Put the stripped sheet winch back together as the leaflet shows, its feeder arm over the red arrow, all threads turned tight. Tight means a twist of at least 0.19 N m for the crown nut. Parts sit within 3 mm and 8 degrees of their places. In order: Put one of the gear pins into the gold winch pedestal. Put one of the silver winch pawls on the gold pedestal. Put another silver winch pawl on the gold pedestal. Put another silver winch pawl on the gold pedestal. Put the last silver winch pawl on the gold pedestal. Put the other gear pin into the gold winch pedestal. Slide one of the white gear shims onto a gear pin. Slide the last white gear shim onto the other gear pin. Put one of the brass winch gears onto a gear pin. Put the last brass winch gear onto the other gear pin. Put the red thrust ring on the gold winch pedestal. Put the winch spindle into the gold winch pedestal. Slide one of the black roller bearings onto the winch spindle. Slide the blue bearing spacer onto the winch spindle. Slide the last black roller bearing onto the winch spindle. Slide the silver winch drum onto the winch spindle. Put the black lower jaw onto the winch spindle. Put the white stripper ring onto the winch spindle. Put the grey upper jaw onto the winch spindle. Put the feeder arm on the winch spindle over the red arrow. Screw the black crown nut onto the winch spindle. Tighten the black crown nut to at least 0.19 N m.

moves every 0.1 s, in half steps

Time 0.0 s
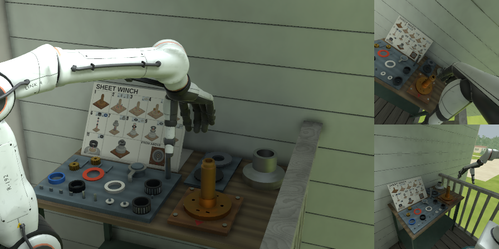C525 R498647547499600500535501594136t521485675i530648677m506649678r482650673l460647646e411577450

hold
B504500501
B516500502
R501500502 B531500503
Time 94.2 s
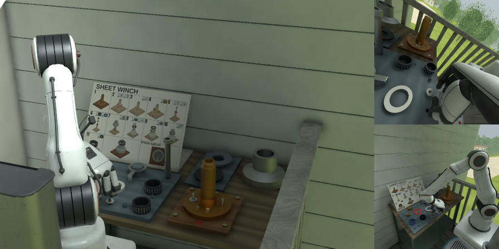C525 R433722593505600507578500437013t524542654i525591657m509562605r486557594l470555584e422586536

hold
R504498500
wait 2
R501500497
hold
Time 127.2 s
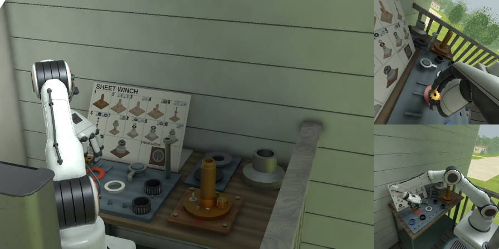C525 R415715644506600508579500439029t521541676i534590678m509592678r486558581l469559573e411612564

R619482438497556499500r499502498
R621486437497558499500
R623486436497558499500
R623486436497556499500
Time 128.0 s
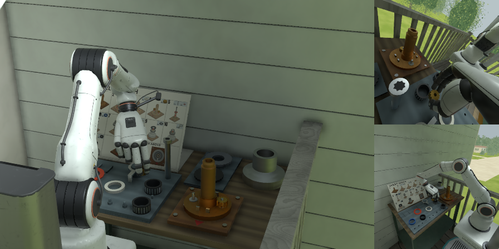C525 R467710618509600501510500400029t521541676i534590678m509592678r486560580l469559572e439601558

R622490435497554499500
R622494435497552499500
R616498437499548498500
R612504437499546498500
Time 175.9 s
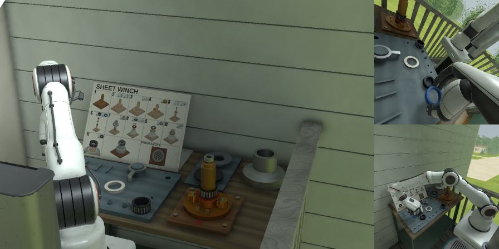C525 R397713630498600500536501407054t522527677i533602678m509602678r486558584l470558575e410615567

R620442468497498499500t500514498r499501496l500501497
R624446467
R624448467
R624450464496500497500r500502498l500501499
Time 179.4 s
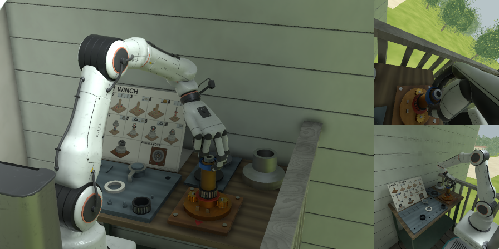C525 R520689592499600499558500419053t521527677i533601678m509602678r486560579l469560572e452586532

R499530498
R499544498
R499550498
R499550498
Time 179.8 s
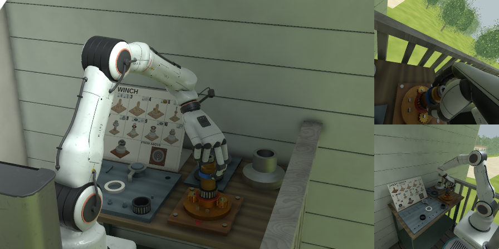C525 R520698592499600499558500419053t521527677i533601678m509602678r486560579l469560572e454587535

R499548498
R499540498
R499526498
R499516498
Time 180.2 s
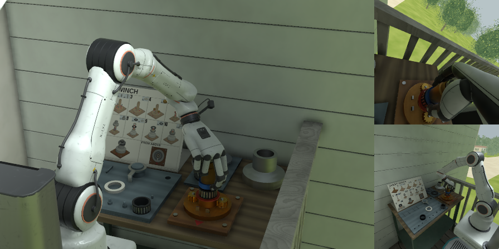C525 R520707592499600499558500419053t521527677i533601678m509602678r486560579l469560572e456590538

hold
R499500498
hold
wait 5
Rt501507499i500498499m499496499
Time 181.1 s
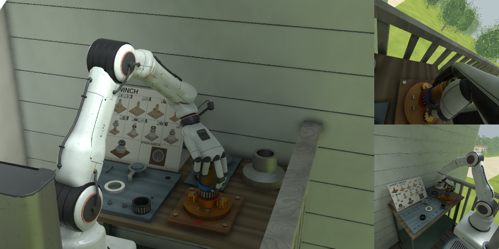C525 R520708592499600499558500419053t521527677i533601678m509602678r486560579l469560572e456590539

R497500499t500499500i500499500m500499500
Ri500501500m500501500
R499500498t500498500i500502500m500502500
Rt500498500i500502500m500502500
Rt500497500i500503500m500503500
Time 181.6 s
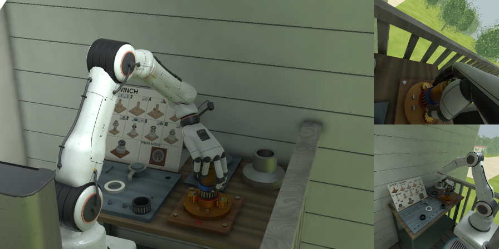C525 R520708592499600499558500419058t521525677i534604678m509605678r486560579l469560572e456590539

Rt500493500i500509500m500508500r500500504l501498504
Rt500495500i500509500r500498505l500498504
Rt500498500r500496506l501497508
Rr500498508l500499505
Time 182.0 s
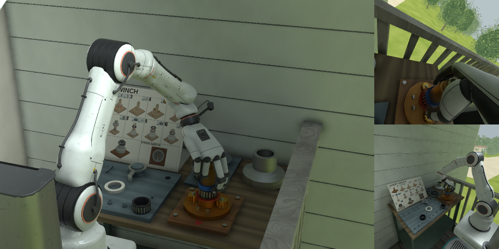C525 R520708592499600499558500419072t521519677i534613678m509613678r486558585l469557577e456590539

R499492498l500500504
R499474498r500501505l500500502
R493462494500502500500r500500504l501500502
R478470481498508501500l501500502
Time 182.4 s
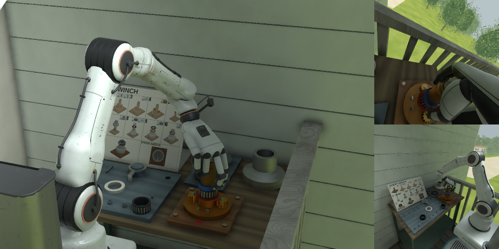C525 R520705592499600499558500419072t521520677i534613678m509613678r486557592l469557582e455588537

R454488473498512501500l501500502
R422506475498506501500l500499501
R395516478497496499500l500499501
R380522489497484499500
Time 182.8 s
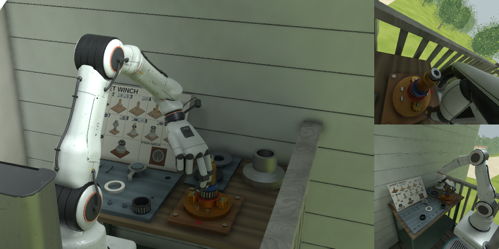C525 R505704587499600498555499417072t521520677i534613678m509613678r486557594l469556584e448585532

R375526496498476501500t500499500i500501500m500501500
R372528500498470501500
R377530500501466502500
R385530500504466503500
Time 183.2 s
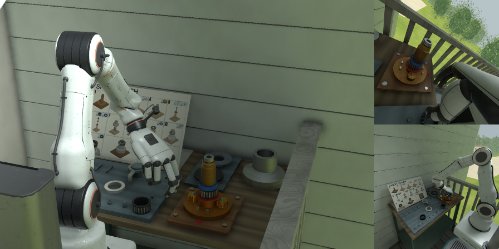C525 R478710587502600497572497430073t521519677i534614678m509614678r486557594l469556584e438582528

R400530498504470505500
R428528498504478505500
R460522499503488505500
R485512500
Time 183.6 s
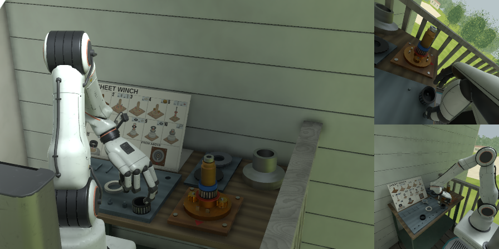C525 R462716586501600500582499443074t521519677i534614678m509614678r486557594l469556584e433581526

hold
R502498499501500502500
hold
hold
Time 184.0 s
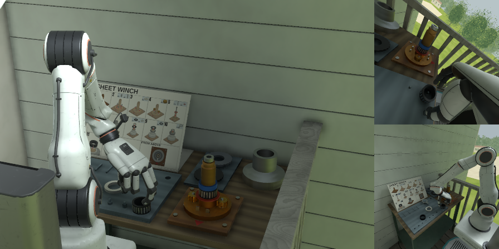C525 R461716586500600500582500443074t521519677i534614678m509614678r486557594l469556584e433581526

R512516501500498500500
R523530502
R522538501
R515538500t500503500i500497500m500496500
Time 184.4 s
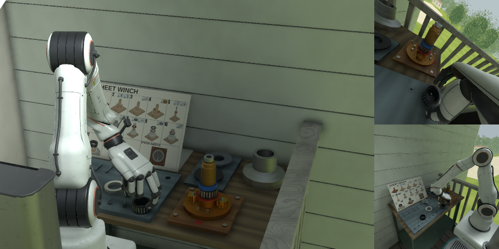C525 R464721587500600500583500444074t521519677i534614678m509614678r486557594l469556584e434583530

R506524499500500500500t500505500i500495500m500494500
R502508499t500505500i500495500m500494500
Rt500504500i500495500m500494500
Rt500504500i500495500m500494500
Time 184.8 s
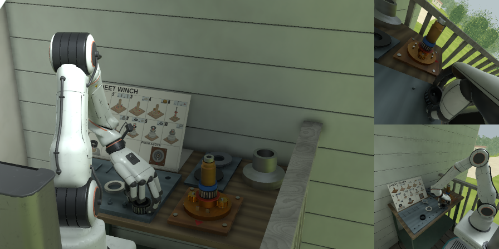C525 R465725587500600499583500444062t521524677i534608678m509607678r486557594l469556584e434584533

Rt500504500i500495500m500494500
Rt500499500i500495500m500499500
Rt500499500i500495500m500500499
Ri500499500
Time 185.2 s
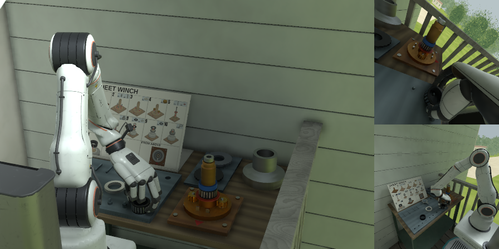C525 R465725587500600500583500444058t521524677i534602678m509604678r486557594l469556584e434584533

Rt500509499i500498500m500495499r500500499
Rt501517497i499495498m500491498r500500496l501501496
Rt501521496i499492498m500490497
Ri499492498m500490497r500500496l501501496
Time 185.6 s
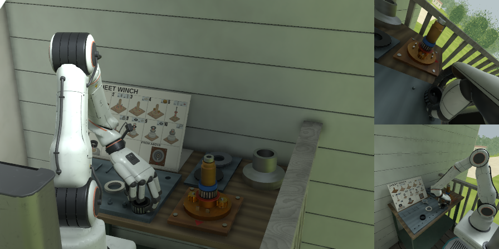C525 R465725587500600500583500444054t522527676i534602678m509603678r486557590l470557580e434584533

R501494497t501519497i499491499m499489497r500500496l501501497
R501478497r500500496l501501497
R504458498r500501496l500501497
R516444501500506500500m500489497r500501496l500501497
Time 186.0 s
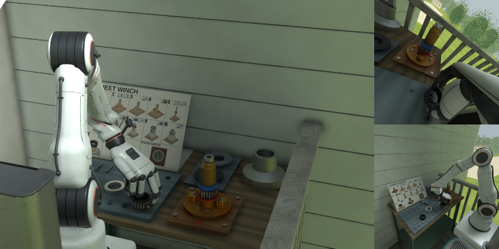C525 R466719587500600500583500444054t522527677i533602678m508602678r486558585l470558576e434582529

R534436502500512500500
R557424504500518500500r499501496l500501497
R576408507500524500500
R587402508498524501500
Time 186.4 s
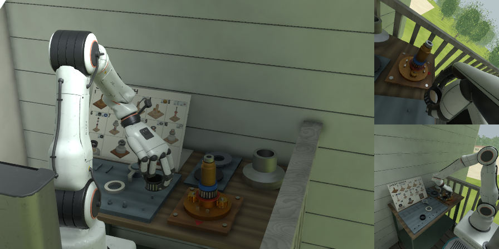C525 R477704588499600500575501434054t522527677i533602678m509602678r486558581l469559573e437580523

R591402506497522499500r500502498l500500499
R594402507499520498500
R598404507501516497500
R599420505498512496500
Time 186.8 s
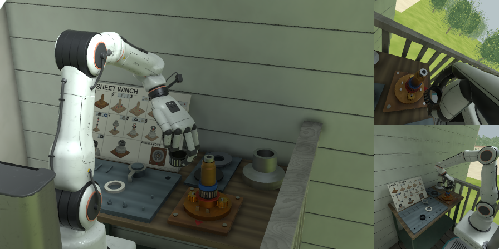C525 R499681591499600500564501423054t522527677i533602678m509602678r486560579l469559572e442580521

R599438505498510496500
R595464504499510498500
R588490503499508498500
R558516502501504497500
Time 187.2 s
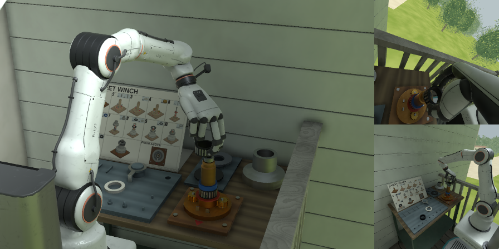C525 R519675592498600499559501419054t522527677i533602678m509602678r486560579l469559572e449583527

R526532499501502497500
R505542497
R501546497
R499528498
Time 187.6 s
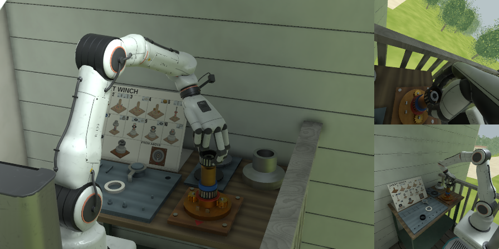C525 R520684592499600499558500419054t522527677i533602678m509602678r486560579l469559572e451584530

R499508498
hold
hold
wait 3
R497500499
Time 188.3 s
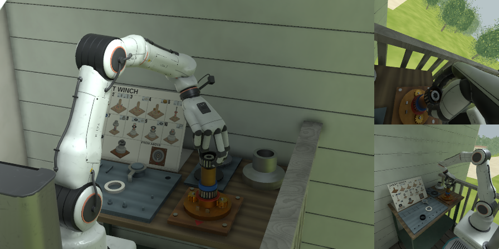C525 R520685592499600500558500419054t522527677i533602678m509602678r486560579l469559572e451585530

R496502500501500497500
R497506499
R499510498
R499518498
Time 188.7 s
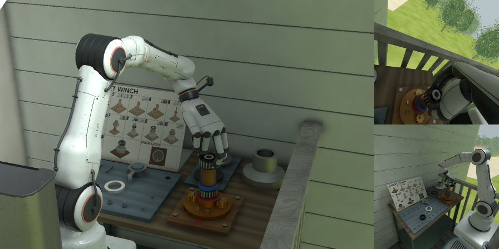C525 R520687592501600500558500419054t522527677i533602678m509602678r486560579l469559572e451585530

R499526498
R499536498
R499546498
R499548498t500519497r499501500
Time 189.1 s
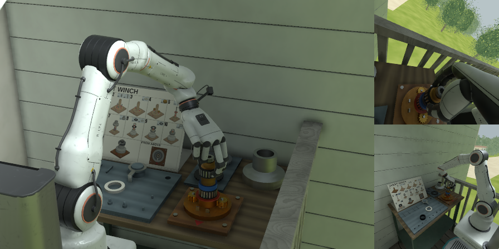C525 R520696592500600500558500419054t522527677i533602678m509602678r486560579l469559572e453586533

R499544498
R499528498
R499516498
R499506498
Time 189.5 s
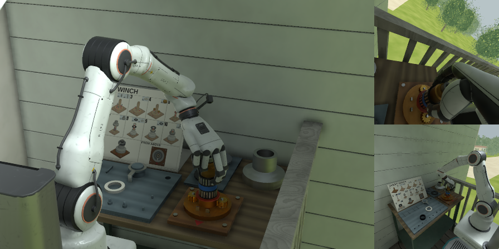C525 R520702592501600500558500419054t521527677i533601678m509602678r485561580l469559572e454588536

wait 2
R499500498t500510499i500496499m500495499
Rt499500500i500499500m500499500
Rt500499500i500501500m500501500
Rt500499500i500502500m500502500
Rt500499500i500502500m500502500
Rt500498500i500503500m500503500
Rt500492500i500510500m500508500r500500504l501498504
